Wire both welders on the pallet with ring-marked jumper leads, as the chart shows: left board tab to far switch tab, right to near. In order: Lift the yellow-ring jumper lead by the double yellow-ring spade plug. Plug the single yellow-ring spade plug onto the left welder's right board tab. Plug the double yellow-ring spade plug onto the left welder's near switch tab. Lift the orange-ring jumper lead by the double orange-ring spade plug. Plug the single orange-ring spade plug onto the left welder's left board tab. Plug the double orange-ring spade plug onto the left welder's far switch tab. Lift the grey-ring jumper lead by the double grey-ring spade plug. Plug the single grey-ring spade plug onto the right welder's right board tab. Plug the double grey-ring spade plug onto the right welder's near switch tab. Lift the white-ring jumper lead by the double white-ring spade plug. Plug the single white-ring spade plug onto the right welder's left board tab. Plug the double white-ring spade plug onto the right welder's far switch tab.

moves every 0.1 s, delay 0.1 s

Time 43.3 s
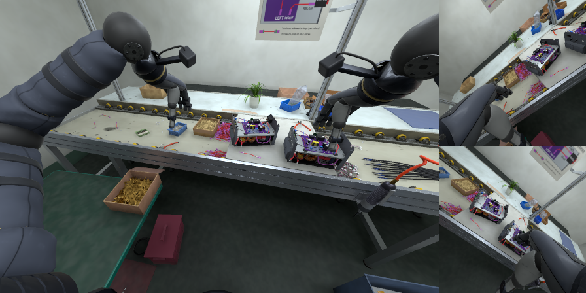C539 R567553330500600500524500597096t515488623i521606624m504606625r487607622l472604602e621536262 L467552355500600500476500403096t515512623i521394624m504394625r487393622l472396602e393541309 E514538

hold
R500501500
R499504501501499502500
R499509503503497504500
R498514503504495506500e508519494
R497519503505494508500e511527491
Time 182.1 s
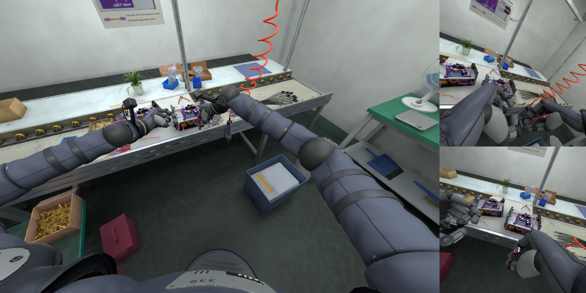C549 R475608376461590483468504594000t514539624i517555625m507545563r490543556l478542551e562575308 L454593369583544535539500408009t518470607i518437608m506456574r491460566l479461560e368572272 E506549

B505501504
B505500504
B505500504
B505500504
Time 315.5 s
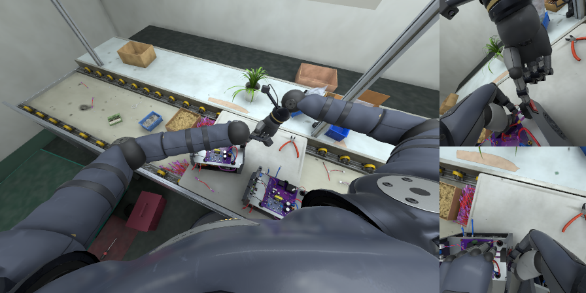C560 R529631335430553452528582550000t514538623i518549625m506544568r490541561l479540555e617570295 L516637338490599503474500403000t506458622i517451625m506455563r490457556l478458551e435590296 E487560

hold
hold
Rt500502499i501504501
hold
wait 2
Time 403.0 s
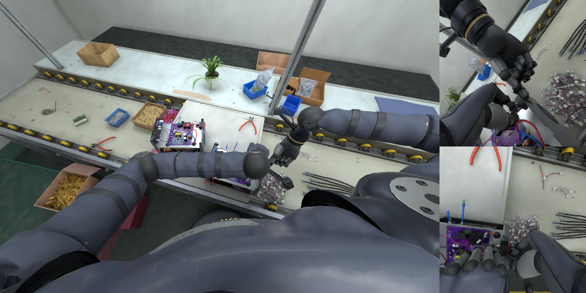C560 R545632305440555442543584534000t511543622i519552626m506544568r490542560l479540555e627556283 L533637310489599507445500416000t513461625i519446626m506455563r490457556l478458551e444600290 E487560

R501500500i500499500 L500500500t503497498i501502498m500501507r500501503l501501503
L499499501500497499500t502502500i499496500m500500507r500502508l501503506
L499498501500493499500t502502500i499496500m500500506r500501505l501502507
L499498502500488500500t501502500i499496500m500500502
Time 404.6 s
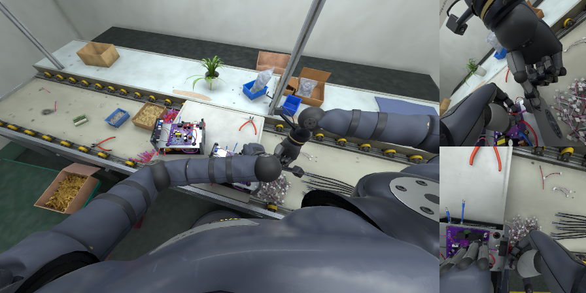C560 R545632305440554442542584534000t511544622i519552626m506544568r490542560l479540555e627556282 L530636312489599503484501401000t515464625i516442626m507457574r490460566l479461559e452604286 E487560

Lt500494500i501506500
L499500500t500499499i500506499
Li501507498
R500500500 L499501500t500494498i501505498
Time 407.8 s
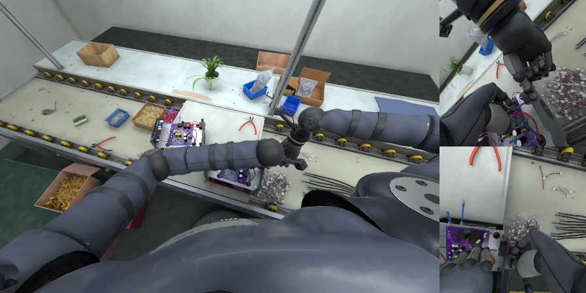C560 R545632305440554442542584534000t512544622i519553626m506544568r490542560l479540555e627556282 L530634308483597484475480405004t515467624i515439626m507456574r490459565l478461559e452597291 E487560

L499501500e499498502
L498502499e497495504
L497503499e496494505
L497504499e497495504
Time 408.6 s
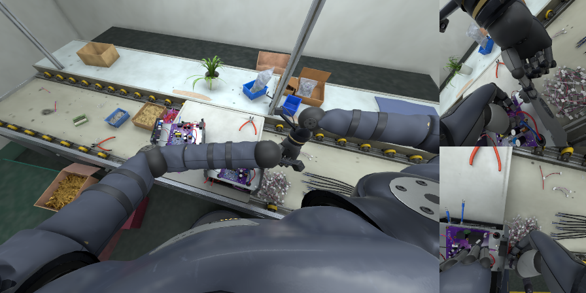C560 R545632305439554442542584534000t512544622i519553626m506544568r490542560l479540555e627556282 L529635308483597484475480405004t515467624i515439626m507456574r490460566l478461559e450595293 E487560

hold
hold
hold
L501498500
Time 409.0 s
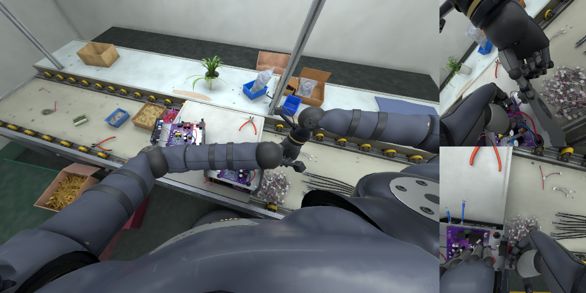C560 R545632305440554442542584534000t512544622i519553626m506544568r490542560l479540555e627556282 L529636307483597484475480405004t515467624i515439626m507456574r490460566l478461559e451595293 E487560

L501497500
Rt502501500 L502497500i500501499
L503497499500500500500
L504497499
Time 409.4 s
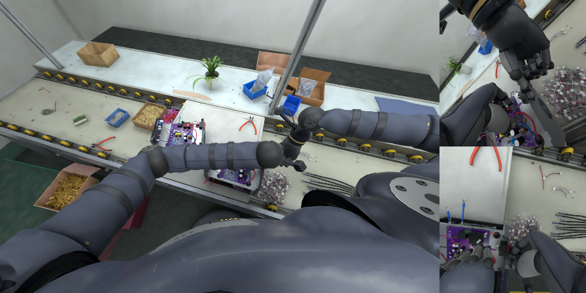C560 R545632305440554442542584534000t512544622i519553626m506544568r490542560l479540555e627556282 L530635308483597484476480405005t515467624i515438626m507456574r490460566l478461559e452595293 E487560

L504497499
L504498499
Li500503500
hold
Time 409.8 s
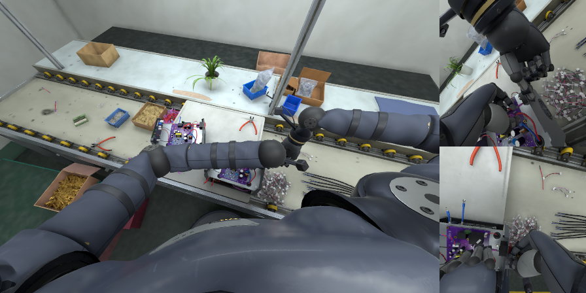C560 R545632305440555442543584534000t512544622i519553626m506544568r490542560l479540555e627556282 L531634308482597484476480405005t515467624i515438625m507456574r490460566l478461559e453594293 E487560

hold
L501499498i500503499
Li501504499
L502499498
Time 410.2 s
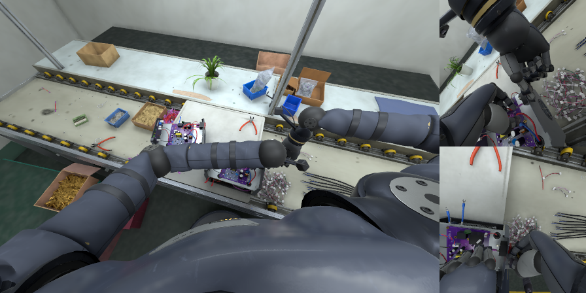C560 R545632305440555442543584534000t512544622i519553626m506544568r490542560l479540555e627556282 L531634308482597484476480405005t515467624i515438626m507456574r490460566l478461559e453594293 E487560

hold
hold
hold
L502500498
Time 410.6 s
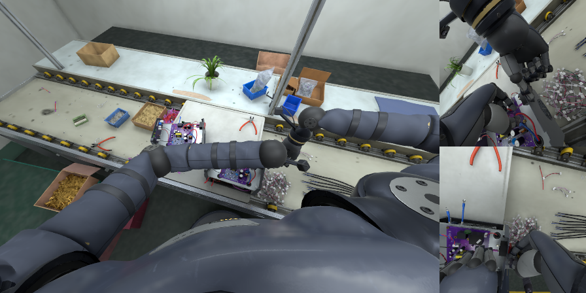C560 R545632305440554442543584534000t512544622i519553626m506544568r490542560l479540555e627556282 L531634307482597484476480405004t515467624i515440626m507456574r490460566l478461559e453594293 E487560

R497500500 L503500498
L503500498
hold
hold
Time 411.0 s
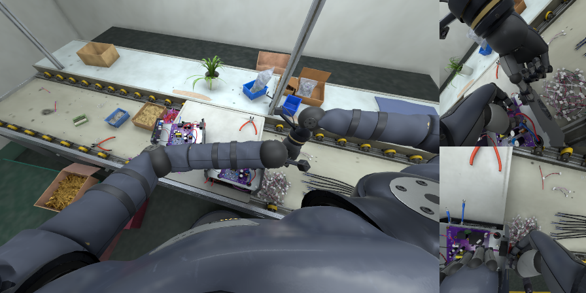C560 R545632305440555442543584534000t512544622i519553626m506544568r490542560l479540555e627556282 L531634307482597484476480405004t515467624i515439626m507456574r490460566l478461559e453594293 E487560

R497499501 L504500497i500503499
R496499501 L505500496i501503498
Ri500497499 L506500496
R495500501 L507500496
hold
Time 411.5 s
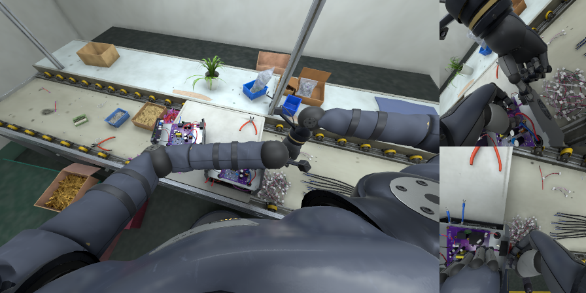C560 R545632305440555442543584534000t512544622i519553626m506544568r490542560l479540555e627556283 L531634307482597484477480405005t515467624i515438625m507456574r490460566l478461559e454594293 E487560

Li501506499
hold
Li501507499
L505500496
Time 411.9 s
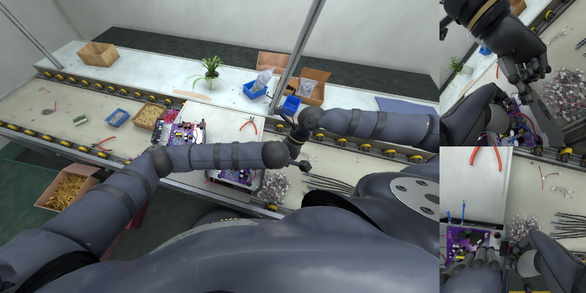C560 R545632306440555442543583534000t512544622i518553626m506544568r490542560l479540555e627556283 L532634307482597484477480405005t515467624i515437626m507456574r490460566l478461559e455594293 E487560

L505500495i501508498
R494500501 L506500495
L507500495e503496502
R493500501 L507500494i502509498e503494503
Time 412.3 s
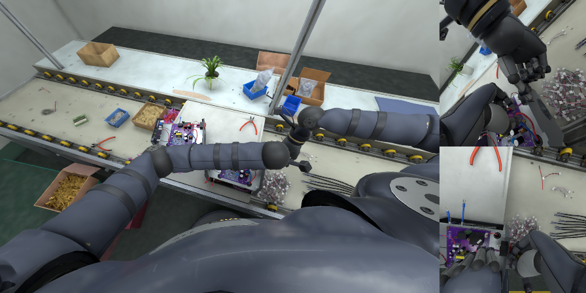C560 R545632305440555442543583534000t512544622i518553626m506544568r490542560l479540555e627556283 L532634307482597484477480405005t515467624i515437626m507456574r490460566l478461559e455594293 E487560

Le503496502
hold
Li502510497
hold
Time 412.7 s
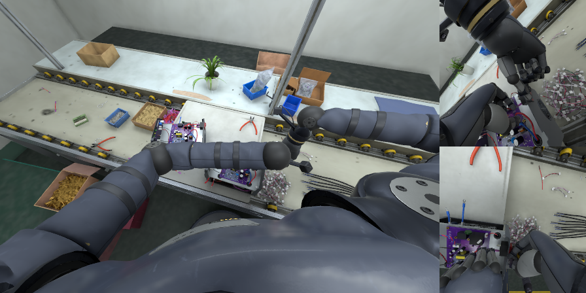C560 R545632306440555441544583534000t512544622i518553626m506544568r490542560l479540555e627556283 L532634307481597484478480405005t515467624i515438626m507456574r490460566l478461559e455592294 E487560

Li502510497
R495500501 L505500496i502510497
R497500500 L503500498
R498500500 L501500499i502511497
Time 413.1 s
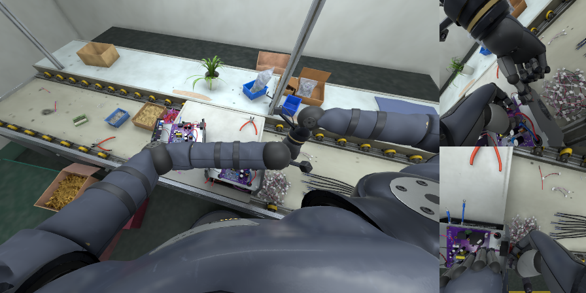C560 R545632305440555441543583534000t512544622i518553626m506544568r490542560l479540555e627556283 L532634307481597484477480405005t515467624i515438626m507456574r490460566l478461559e455592294 E487560

R500500500 L500499499i502510497
R501499500 L500496499
R501497500 L499491499
R503491501 L496483500i499496501
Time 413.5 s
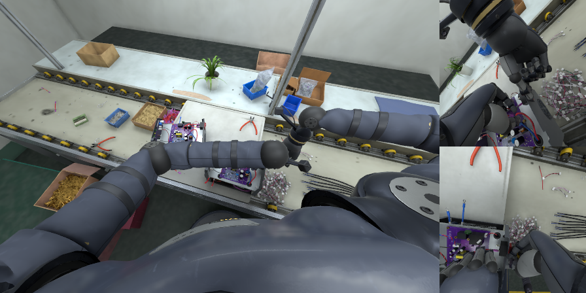C560 R546632305440555442543584534000t512544622i519553626m506544568r490542560l479540555e627556282 L532633307483597484476480405000t515467624i517447623m507456574r490460566l478461559e454592294 E487560

R504486504 L494476501i498492502e496484510
R504485508 L488470501e491472516
R504485511 L483466501i499496501e485465519
R503488510i500498500 L478469501e480462518
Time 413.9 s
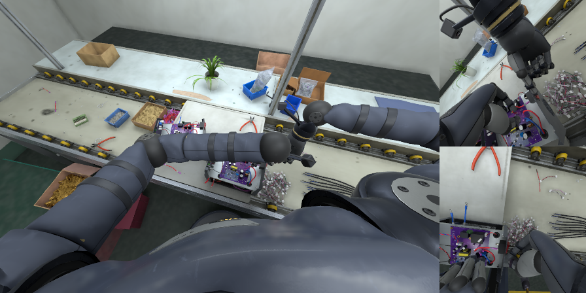C560 R547627307439555442542584534000t512544622i519553626m506544568r490542560l479540555e628554280 L529623307483597484476480405003t515467624i516442625m507456574r490460566l478461559e451585298 E487560

R502492507 L476475501e478466514
R501496503 L484485501e486479507
hold
hold
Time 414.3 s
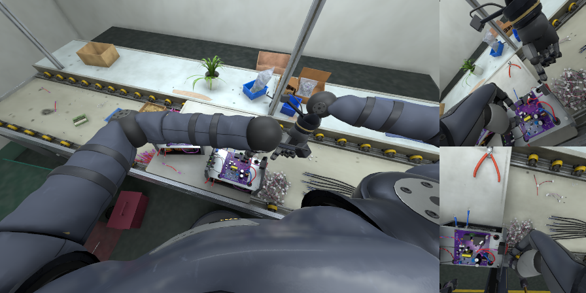C560 R548623310440555442542584534000t512544622i519553626m506544568r490542560l479540555e628554280 L521613307483597484476480405004t515467624i516440625m507456574r490460566l478461559e443572304 E487560

Ri500498499
L500500500i500499501
Lt500505501i499492502
Lt500518503i499478503
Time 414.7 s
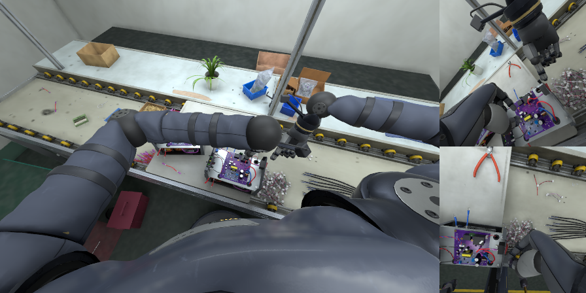C560 R548623310439554442542584534000t512544622i519553626m506544568r490542560l479540555e628554280 L520612307483597484476480405004t515467624i516440625m507456574r490460566l478461559e443572304 E487560

Lt500533501i499465500
Lt500537497i500465496
Lt501528496i501477496
hold
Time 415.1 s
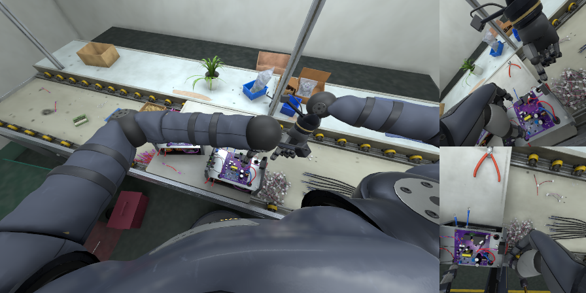C560 R548623310439554442542584534000t512544622i519553626m506544568r490542560l479540555e628554281 L520612307483597484476480405052t515498626i514405627m507456574r490460566l478461559e443572304 E487560

hold
hold
hold
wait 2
R495496513506496501500t501500500i500499500m500500501 L486504500502502501500t500488502i500507501e486489503
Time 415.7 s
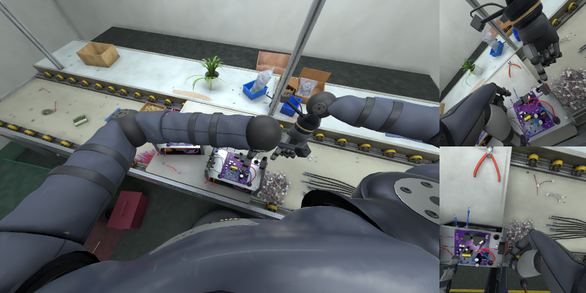C560 R548623310439554442542584534000t512544622i519553626m506544568r490542560l479540555e628554280 L520612307483597484476480405071t515513623i515396624m507456574r490460566l478461559e443572304 E487560

R490493526512493501500t502494500i500503500m500499503r500500502l500500502 L470509500504503502500t500483501i500512501e470483504
R487492531515491501500t501487501i499509501m500499505r500499505l500499504e494500515 L457512500505504503500t500485498i500511500
R486491531515491502500t501486501i499512501m500500505 L450514500505506503500t500490493i500506498
R487491532515491502500i498509500r500499503l500499503 L448515499506507503500t500489486i500508488
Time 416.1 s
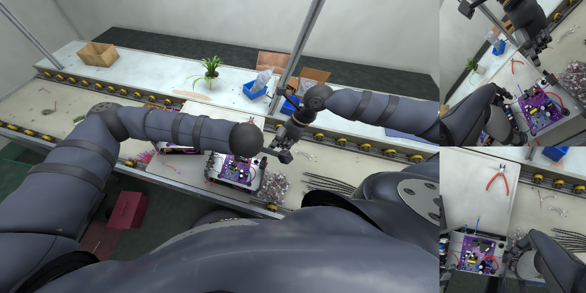C560 R546621318443560444538580547000t513541622i519554626m506543570r490542562l479540556e626554285 L511615308480597488473483405052t516499625i515407627m507456574r490460566l478461559e432567305 E487560

R488492531515491501500t501496500 L449515499506506504500t500490485i500512482
R488492531515491502500t501500500i498500499m500500501 L449515500506506504500t501489489i501510485
R488491531516491502500t501501501 L449515500506506504500t501489495i501509493e450495479
R488491531516491502500 L448515499506506504500t501490499i501510499e449498473
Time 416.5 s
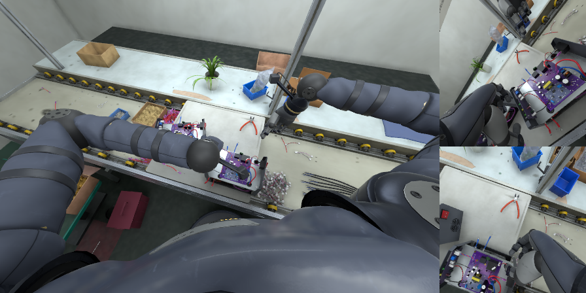C560 R540618334449572452526565571010t514529623i517564626m506544574r490540566l478539560e623555291 L486622308474597501463491407029t516483608i516422609m507456574r490460566l478461559e409567299 E487560

R488491531515491502500 L449516499506506504500t501490500i502512500
R488492531515491502500i499500500 L450520499506506503500t500499498i501504498m500500499r500500499
R488492531516491502500 L453524500505506503500t499505500i500503500m499500500r500500501
R489493531516492502500 L463533500504505503500t500502500i500503500r500500501
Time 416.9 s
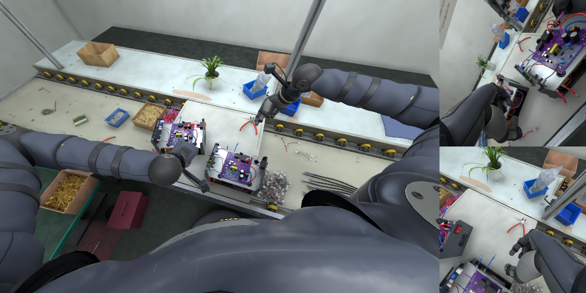C560 R535614348453580463513547587009t514530624i516564626m506544574r490540566l478539560e620556296 L464630308470594513455498411012t517472606i518434607m507456574r490460566l478461559e388566285 E487560

R489492531515492502500 L475542500503503502500t500498501i500503501m500500501e485514477
R489492531515491502500 L487546500502501501500t501496500e497518489
R489493531515491502500t501501500 L496543501t501495500
R489494530515491502500e493500509 L500534500t500493497i501507497m500500499r500500498l501500499
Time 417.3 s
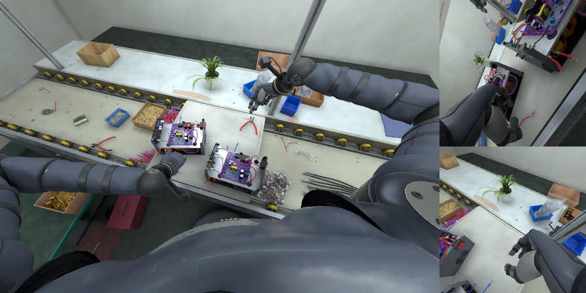C560 R530611363455586476499526597009t514530624i515564626m506544574r490540566l478539560e616558301 L451647309467593519451500413012t517473607i518436608m506456574r490460567l478461559e379572274 E487560

R490493529515492501500 L501524499t500498500i500501500m500501500r500500499l501500500
R491493525513493501500 L500512500t500498499i500503499m500500499
R492495520510494501500 Lt500502501i499497501m500500501r500500501l500500501
R496497511506497501500
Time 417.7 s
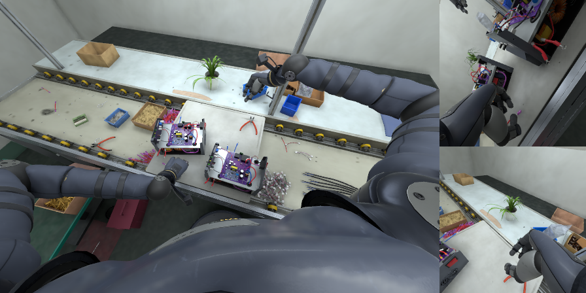C560 R526608375456589488488507599008t515531624i515564626m506544574r490540566l478539560e612558305 L451658309467593519451500413005t517468606i518439607m506457574r490460565l479461559e381578273 E487560

hold
R500499500
hold
hold
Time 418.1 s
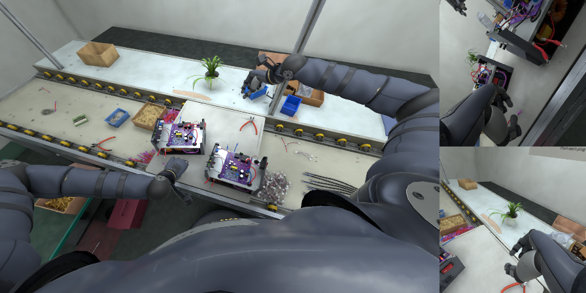C560 R524607379455589493483500599008t515531624i515564626m506544574r490540566l478539560e611559306 L451658309467593519451500413008t517470606i518437608m506457575r490460566l479461560e381578273 E487560

hold
L497505503
L495511506
L495512504
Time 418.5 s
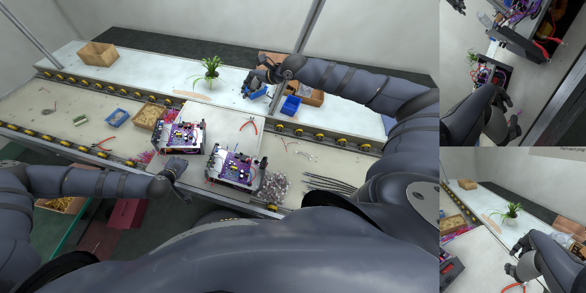C560 R524607379455589493484500599008t515531624i515564626m506544574r490540566l478539560e611559306 L451659309467593519451500413008t517470606i518437608m506457575r490460566l479461560e381578273 E487560

L497510502
L498509501
L500506500
L500503500
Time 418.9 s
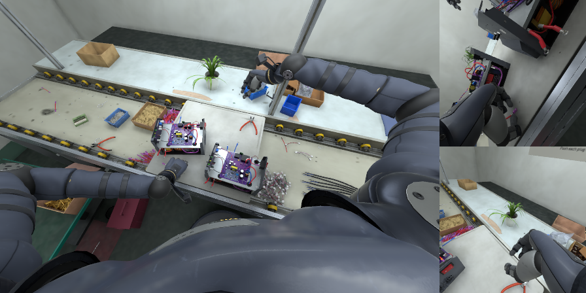C560 R524607379455589493484500599008t515531624i515564626m506544574r490540566l478539560e611559306 L449664311467593519451500413008t517470606i518437608m506457575r490460566l479461560e382580272 E487560

hold
hold
hold
Li500499501
L500500500
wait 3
Lt500495500i500505500
hold
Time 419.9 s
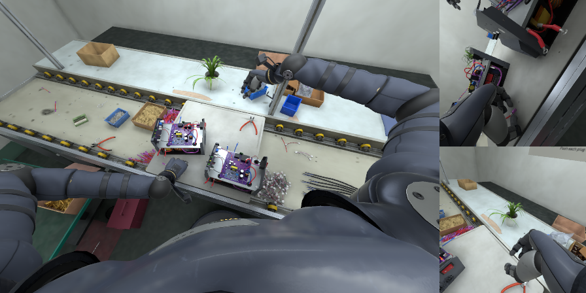C560 R524607379455589493484500599008t515531624i515564626m506544574r490540566l478539560e611559306 L449664311467593519451500413008t517470606i518437608m506457575r490460566l479461560e382580272 E487560

L500500500
Lt500498500i500505500
hold
Lt500498500i500505500
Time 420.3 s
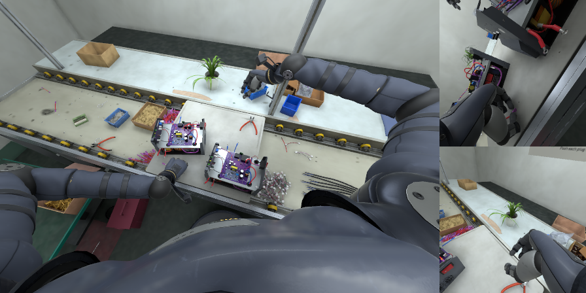C560 R524607379455589493484500599008t515531624i515564626m506544574r490540566l478539560e611559306 L449664311467593519451500413000t517464606i518443608m506457575r490460566l479461560e382580272 E487560

Lt500498500i500505500
Lt500502500i500501500
Lt500500499i500501499m500500499r500500499l500500499
Lt501498498i501502498m500500497r500500497l500500497
L500500500t501496498i501503498
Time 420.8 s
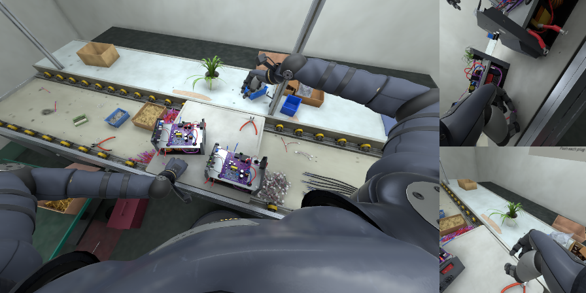C560 R524607379455589493484500599008t515531624i515564626m506544574r490540566l478539560e611559306 L449664311467593519451500413000t517465607i519446608m506457574r490460566l479461560e382580272 E487560

Lm500500497r500500497l501500497
Lm500500497r500500497
Lm500500497r500500497l501499498
Lm500500497r500500497l500499498
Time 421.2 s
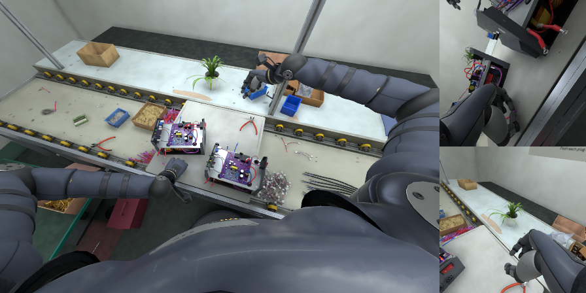C560 R524607379455589493484500599008t515531624i515564626m506544574r490540566l478539560e611559306 L449664311467593519451500413000t518464606i519446607m507456570r490460562l479461555e382580272 E487560

L500497500
L500493500t500499500i500502500m500499498r500499499
L500485500
L500475500i500502499m500500501
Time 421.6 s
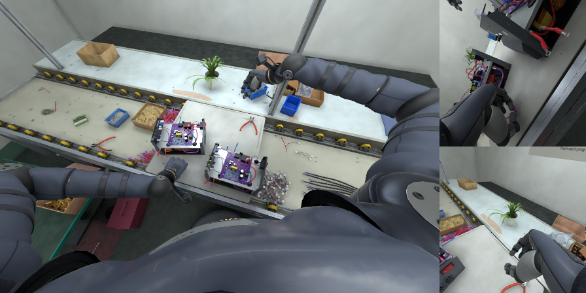C560 R524607379455589493484500599008t515531624i515564626m506544574r490540566l478539560e611559306 L449662311467593519451500413000t518464606i519446608m507456567r490459560l479460554e381580272 E487560

L501465501499496499500t500497499i500502499l500500501e496482505
L504455504499490498500e500481510
L507449507499486497500e505483513
L508448508498484497500e507483516
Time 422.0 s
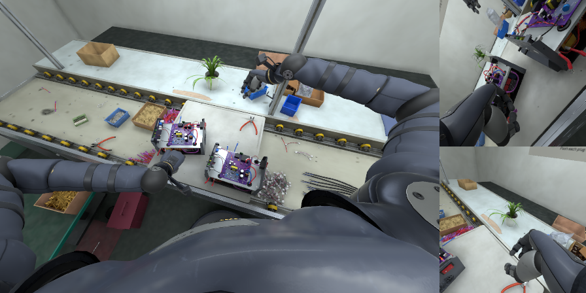C560 R524607379455589493484500599008t515531624i515564626m506544574r490540566l478539560e612559306 L451645312468594515460501408000t517464606i519446608m507456568r490459560l478460554e380573274 E487560

L509451510498484495500e508483516
L513454515498485492500i501503498e508484515
L517460520498487488500e508486513
L520467523498490486500
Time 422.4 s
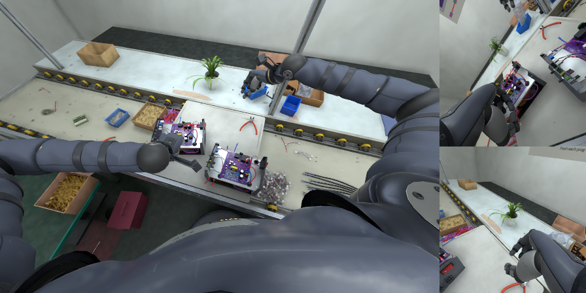C560 R524607379455589493484500599008t515531624i515564626m506544574r490540566l478539560e611559306 L455626316474596507479501402000t517464606i519446608m507456568r490459560l478460555e382566280 E487560

L522472524499492484500i500503499
L522476525500493483500r499500501
L521479525500494483500
L521480525500494483500
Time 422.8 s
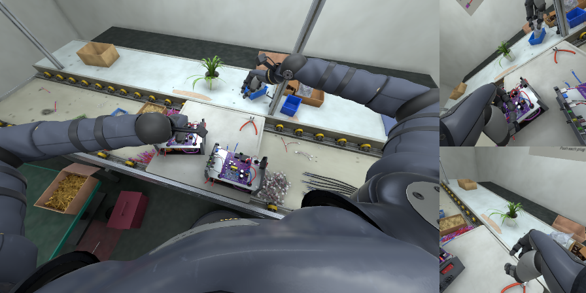C560 R524607379455589493484500599008t515531624i515564626m506544574r490540566l478539560e611559306 L466612328500600502495502400000t517464606i519447608m507456568r490459560l478460555e385563284 E487560

L522480526500494482500
L523482526500494482500e507503506
L523484526500495482500
L523485526501495482500
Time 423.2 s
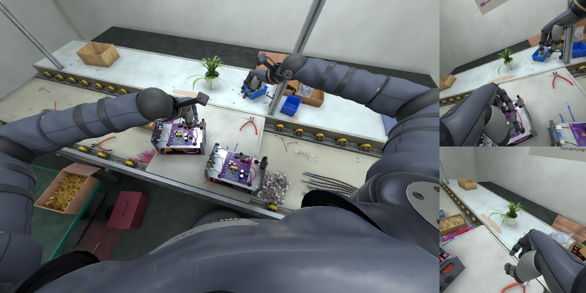C560 R524607379455589493484500599008t515531624i515564626m506544574r490540566l478539560e611559306 L477604339526597502504501400000t517464606i519447608m507456568r490459561l478460555e388564286 E487560

L523488525501496482500
L524491526501497482500
L524493526502497482500
L524496526503497482500i501503498m500500499r500499499e514516504
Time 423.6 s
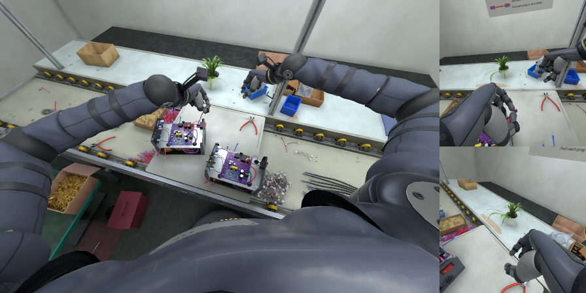C560 R524607379455589493484500599008t515531624i515564626m506544574r490540566l478539560e611559306 L489598351551586505510500400000t517464606i519447608m507456568r490459561l478460555e393569289 E487560

L524498526503498482500t501496498i501504497l501500499
L525498527503498482500m500500498r500499498
L526499526503498482500
L526499526503498481500l500499499
